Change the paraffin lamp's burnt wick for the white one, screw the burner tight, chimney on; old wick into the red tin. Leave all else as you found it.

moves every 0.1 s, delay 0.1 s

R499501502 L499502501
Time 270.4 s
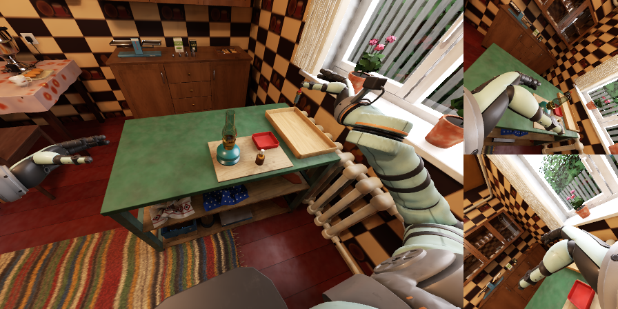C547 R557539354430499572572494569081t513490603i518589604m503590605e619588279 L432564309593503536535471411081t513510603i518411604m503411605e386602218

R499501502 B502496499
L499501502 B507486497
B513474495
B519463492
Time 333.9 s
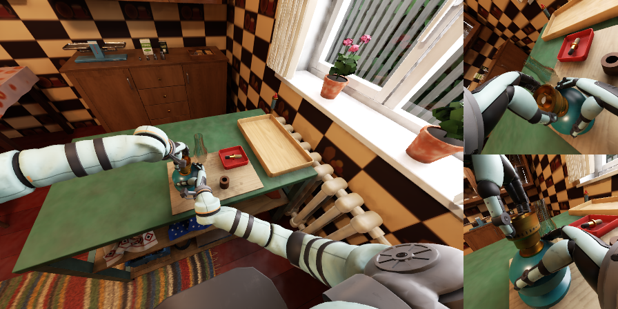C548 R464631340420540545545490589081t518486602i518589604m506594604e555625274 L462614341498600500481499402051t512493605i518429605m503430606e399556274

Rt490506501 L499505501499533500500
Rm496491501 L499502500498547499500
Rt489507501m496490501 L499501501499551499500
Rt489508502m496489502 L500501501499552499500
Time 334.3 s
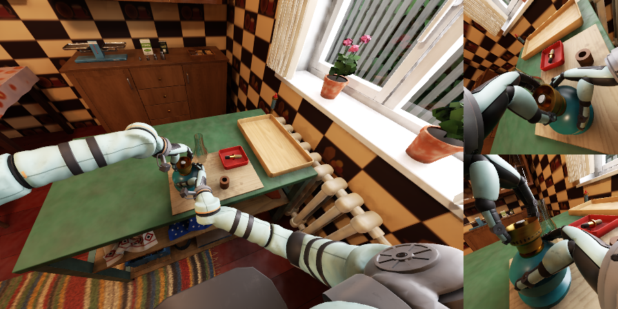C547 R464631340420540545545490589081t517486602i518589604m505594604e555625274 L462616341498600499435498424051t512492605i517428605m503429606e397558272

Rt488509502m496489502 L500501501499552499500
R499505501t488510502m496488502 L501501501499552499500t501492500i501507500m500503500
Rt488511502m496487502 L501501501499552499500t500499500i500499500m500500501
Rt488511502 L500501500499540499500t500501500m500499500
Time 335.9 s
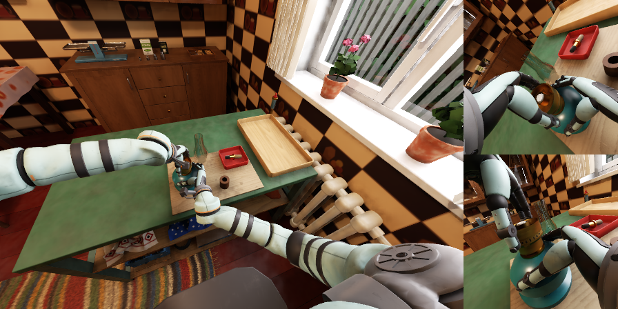C547 R464630341420540545545490589081t514487602i518589604m503593604e555625275 L463616341501600499499499400067t513501605i518421605m504421606e400554275

Rt485519502m497477502 L498500502500445501500
Rt485520502 L499500502500445502500t500496500i500504500m500503500
Rm497476502 L499500501499445502500t500495500i500505500m500504500
Rt485521502 L499499501499452502500i500505500m500504500
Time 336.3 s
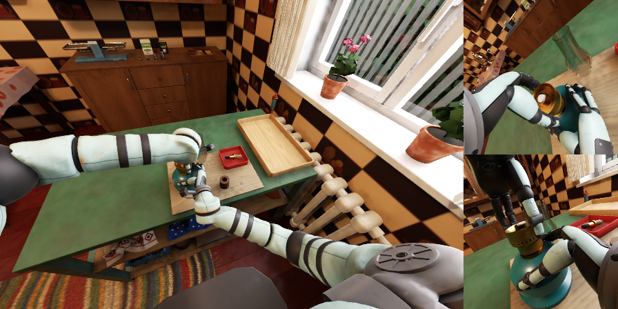C547 R464630341420540545545490589081t514487602i518589604m503593605e554625275 L462616341501600500580499440062t513498605i518424605m504423606e421551285

Rt485522502m498475501 L499500501500473501500t500496500i500505500m500505500
Rt485523502 L499500501500498501500t500496500i500505500m500505500
Rt485524502m498474501 L498501501499526500500t500496500i500501500m500505499
L498502501499547500500t500496500m500505499
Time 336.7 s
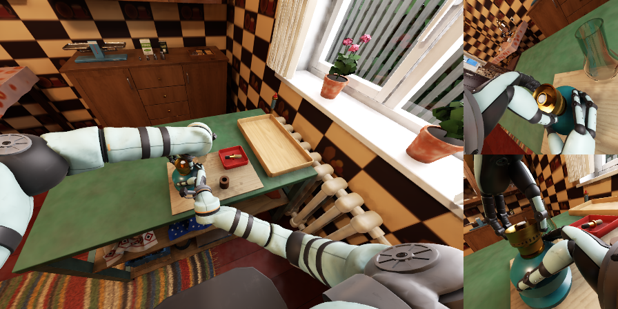C548 R464630340420540545545490589081t513487602i518589604m503593605e554625274 L462616341500600500588500452055t513494605i518426605m503428606e426550286

Rt485525502m498473501 L499501501500554500500t500499500m500500499e459508485
Rm498472501 L500501501500555499500t500496500i500505500m500502500
Rt485526502 L500502501499556499500t500490500i500510500m500505500
Rt485527502m498471500 L499502501499556499500t501484498i500513499m501507499
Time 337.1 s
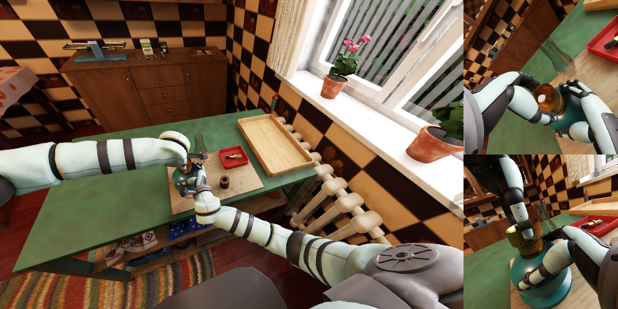C548 R464630340420540545545490589081t513487602i518589604m503593605e555625275 L463616341499600499516499401052t512492605i518426605m503427605e404555277

L499502500499554499500i500513500m501508499e478500485
Rm498470500 L499502500499553498500
Rt484527502 L499502501499552498500t502487499
Rm499470500 L499501501500551499500t503487499
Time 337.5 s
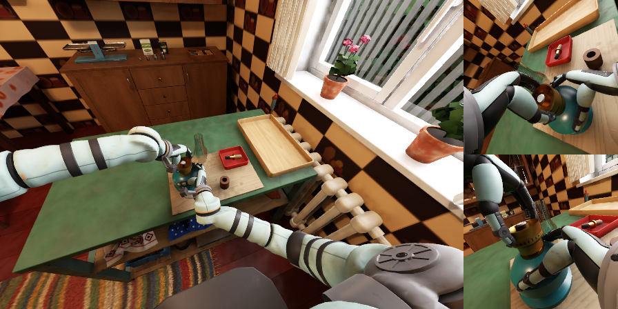C547 R464630340420540545545490589081t513487602i518589604m503592605e555625275 L462616341499600499448499415051t511490604i518426605m503427605e397556273

Rt484527502m499469500 L499501501499552499500
Rt484526502 L499501501499554498500t503489499i500510499m500506499
Rm498469499 L500501501499555498500t501496500i500504500m500502500
Rm498468499 L500501500499553499500t499500500i500499500m500499500
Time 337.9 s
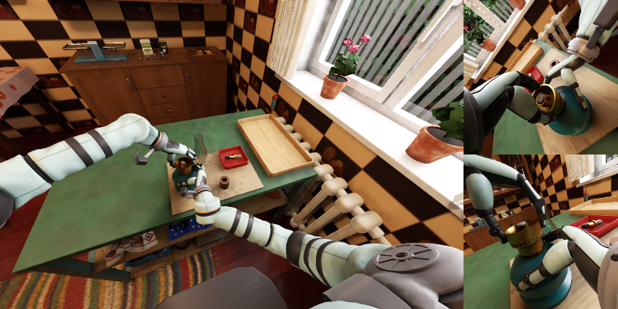C547 R464630340420540545545491589081t513487602i518589604m504592605e555625274 L462616341499600500403499478051t511491604i518427605m503428605e402564274

Rt483526502 L500501500499535499500t500501500i500498500m500498500
L500501501499510499500t501501500i500497500m501497500
L500501501499481500500t500501500i500497500m500497500
Rt483526502m499467499 L499501502499457501500t500504500i500495500m500495500e462493483
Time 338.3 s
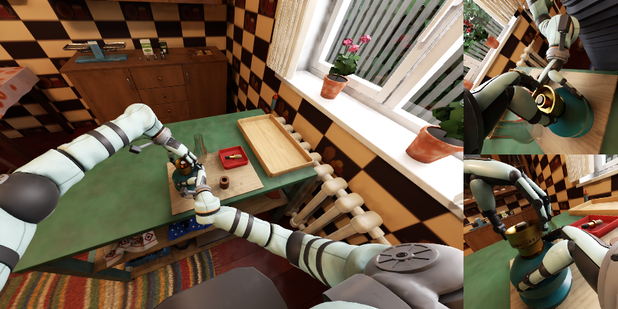C547 R464630340420540545545490589081t513486602i518589604m503591605e554625274 L462616341500600500400500505058t511495604i518424605m503425605e411567279

L498501501500447501500t501507500m500496500
L498501501500445500500t502506500i500498500
L499501501500447499500t501503500
Rm499466499 L500501501500451498500
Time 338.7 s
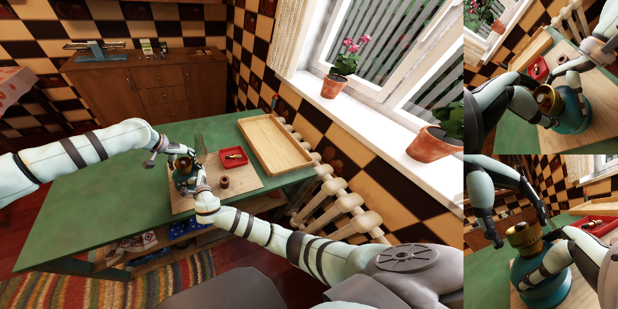C547 R464630341420540545545490589081t513486602i518589604m504591605e555625275 L462616341498600499421498439067t512501604i518420605m503421605e399561274

Rt482526502 L500501500500451499500e504487504
Rm498466498 L499501501501447499500
L498500503501445500500
L498500503501444501500t501500500
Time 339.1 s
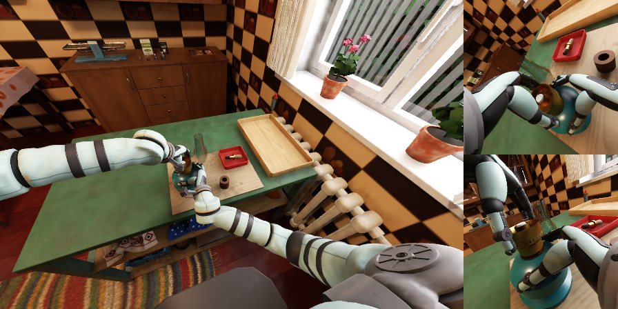C547 R464630341420540545545490589081t513486602i518589604m503591605e555625275 L463616340501600499486499401068t512501604i518420605m503421605e399554274

Rm499466498 L499501503500444501500
L499501502500445501500t500499500m501500500
Rt483527502m499465498 L499500502500445502500t500495500i500505500m501505500
L498500502499445502500t500495500m500505500
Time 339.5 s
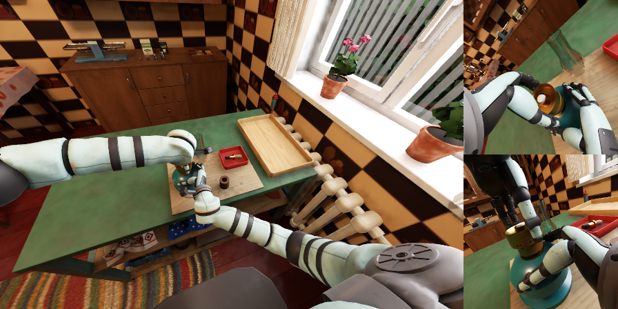C547 R464630341420540545545490589081t513486602i518589604m503591605e554625275 L462616341502600500564499423067t513500604i518421605m503421605e412553282

L499500501499459502500t500495500i500505500m500505500
Rt482528502 L500500500499482501500t500495500i500505500m500505500
Lt500495500i500505500m500505500
Lt500495500i500499500m500505500
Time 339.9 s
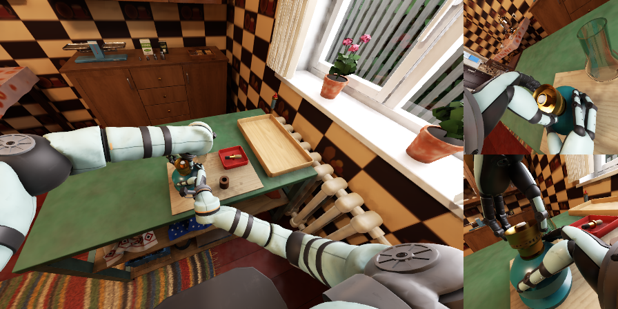C548 R464630341420540545545490589081t513486602i518589604m503591605e554625274 L462616341501600500592500461055t513494604i518426605m504427605e427550286

Lt500497500i500502500m500501500
L499502501500514500500t500491500i500507500m500502500
Rt482529502 L498502502500536500500t500485499i499512500m500505499
L497502502500551500500t500484499i499512500m500507499e461506488
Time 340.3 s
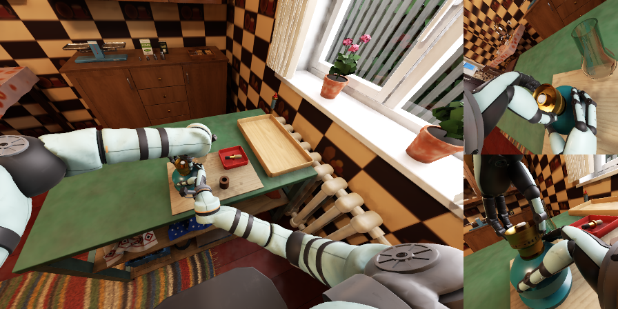C548 R464630341420540545545491589081t513486602i518589604m503591605e554625275 L462616341500600500579500439052t513492605i518427605m503428605e421551285

L498502501500555499500t501484498i500513499m500507499
L499502501499556499500
L499502501499556499500t501484498
Rt483530502 L499502501500555499500m501507499e473504483
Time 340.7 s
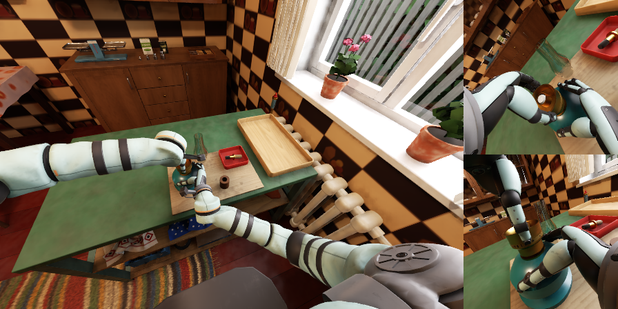C548 R464630340420540545545490589081t512486602i518589604m503591605e555625275 L463616341499600499518499402051t512491604i518427605m503428605e407554279

L499502501500554499500
L499502501499553499500
L498502501499552498500
L498502502499551498500
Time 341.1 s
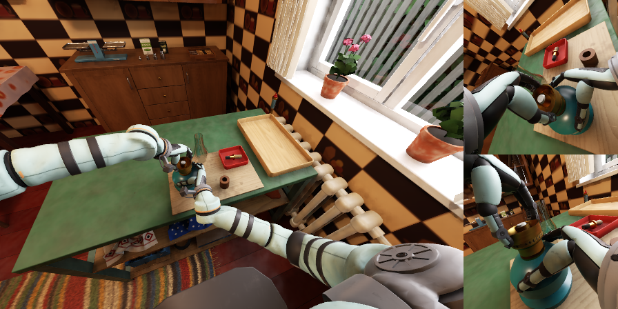C548 R464630340420540545545491589081t513486602i518589604m503591605e555625275 L462616341498600499441499419051t511491604i518427605m503428605e397555273

Rt483531502 L499502502499552499500
L499501501500555499500t502490500i499508500m500505500
L500501501500556499500t500498500i500501500m500501500
L500501501500547499500t500501500i500499500m500499500
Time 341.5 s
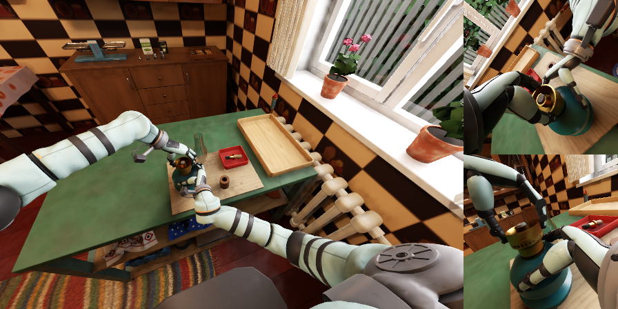C548 R464630340420540545545491589081t513486602i518589604m503591605e555625274 L462616341500600500401500486052t511492604i517427605m503428605e403565275

L500501501499525499500i501498500m500498500
Rt483532502 L499501502499498501500t500501500i500497500m500497500
L498502502499470502500i500496500m500496500
L498502502500452501500t500506500i500494500m500494500e459490480
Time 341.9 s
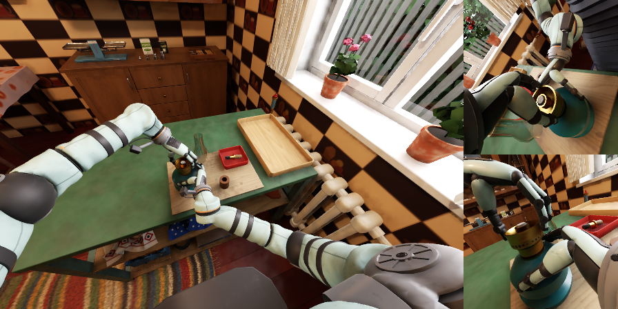C548 R464630340420540545545491589081t513486602i518589604m503591605e554625274 L463616341500600500400500507058t511496604i518425605m503426605e413566280

L497501501500445500500t501506500i500497500
L497501501500445500500t502504500m501498500
L499501501501449499500
L499501501501451499500
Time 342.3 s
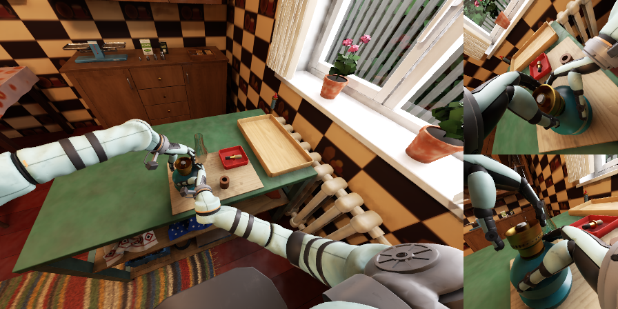C547 R464630341420540545545491589081t512486602i518589604m503591605e555625275 L463616341499600499432498427067t512501604i518421605m503421605e397556273

Rt483533502 L499501501500449499500e506494505
L499501503501446500500
Rm500465498 L498500504501445500500
L499500503501445500500
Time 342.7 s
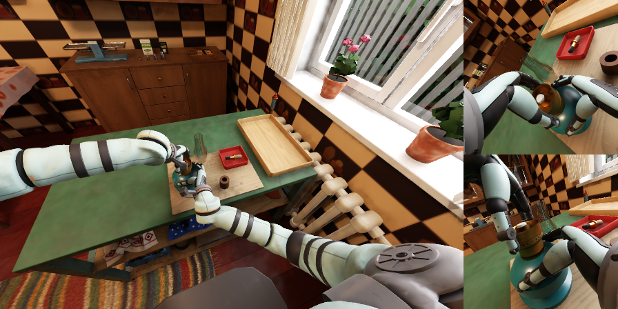C547 R464630341420540545545491589081t512486602i518589604m503591605e555625275 L463616341501600499494499400067t513501604i518421605m504421605e400554275

L499501502500444501500
L498501502500444502500t500497500i500503500m500503500e551488524
Rt484533502 L498500502500445502500t500495500i500505500m500505500
L499500502499449502500t500495500i500505500
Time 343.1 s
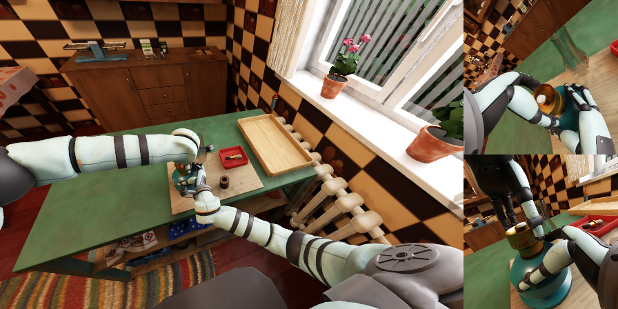C548 R464630340420540545545491589081t513486602i518589604m504591605e554625275 L463616341502600500570499429064t513499604i518423605m504423605e415552283

Rt484534502m498465498 L499500502499468502500t500495500i500505500m500505500
L499500501500493501500t500495500i500505500m500505500
L498501501500522500500t500495500i500501500m500505500
L498502501499544500500t500499500i500501500m500501500
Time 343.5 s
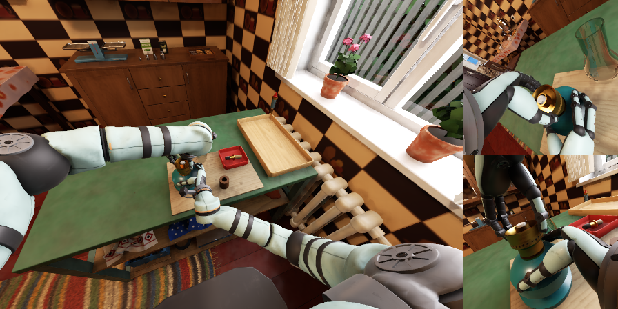C548 R464630340420540545545491589081t513486602i518589604m504591605e554625274 L462616341501600500589500454054t513494604i518427605m504427606e427549286

L498502501499553500500t500493500i500505500m500502499
L498502501500555499500t500487499i500510500m500504499e459509482
L499502501500556499500t500483499i499513500m500506499
Rt485534502 L499502501500556499500
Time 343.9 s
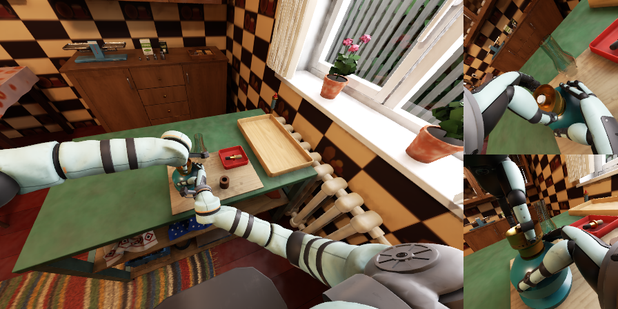C547 R464630341420540545545491589081t512487602i518589604m503591605e555625275 L463616341500600499520499402052t513492604i518427605m503428605e405555278

L498502501500555499500t500484498i500513499m500508499
L498502501499554499500
Rt485533502 L498502501499553499500i500514499m501508499
L498502502500551499500
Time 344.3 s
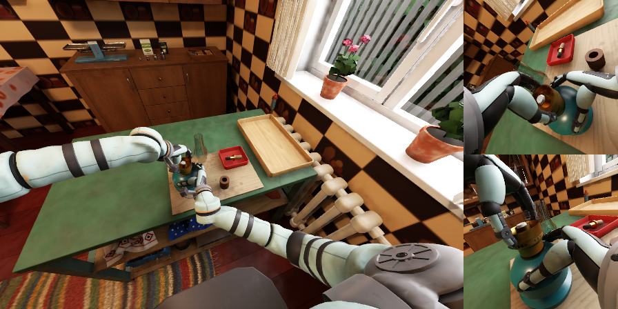C547 R464630341420540545545491589081t513487602i518589604m503591605e555625275 L463616341499600499451498413051t512492604i518428605m503428605e398556273

L498501503500551499500
L498501502499554498500t502485499i499512499m500507499
L499501502499555498500t500493500i500505500m500503500
L499501502500555499500t499500500i500499500m500499500
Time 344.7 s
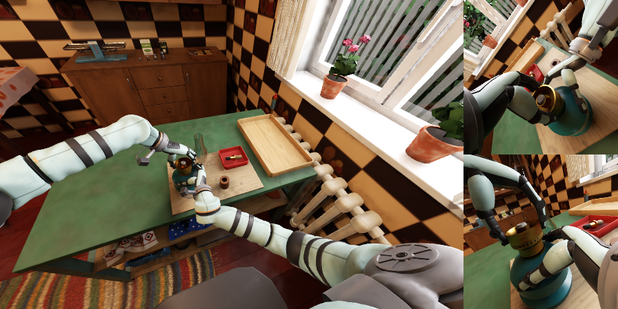C547 R464630341420540545545491589081t513487602i518589604m503591605e555625275 L462616341500600499401500484052t512493604i518428605m503428605e406566277

L499501502500539499500t499500500i500498500m500498500
Rt486533502 Lt500501500i500498500m500498500
L499501502500486501500t500501500i500497500m500497500
L498502502500460502500t500502500i500496500m500496500e461493483
